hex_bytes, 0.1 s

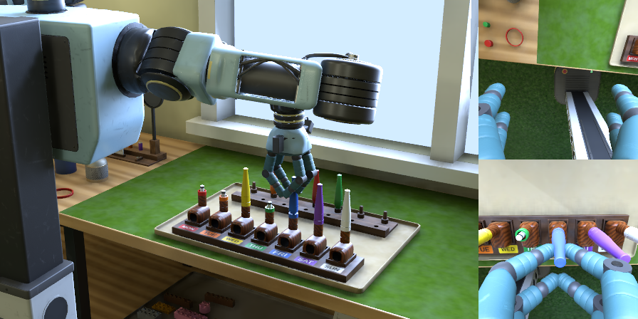R 96 510 1275, 1 100 -1, 84 -2 -54, 6, tips 19 -10 130, 19 12 130, -19 5 128, -19 -6 128. L -360 352 1479, 0 100 0, 89 0 -46, 112, tips 19 66 131, 19 -66 131, -19 -66 131, -19 66 131. Base. Camera 1439, 0 33 94, 100 1 0

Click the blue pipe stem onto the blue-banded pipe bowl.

8017FE83D800800800FFF8008217E28007D07D28007D57D980082C7CF800800800800800800000800800800800800800800800800800800800800800800
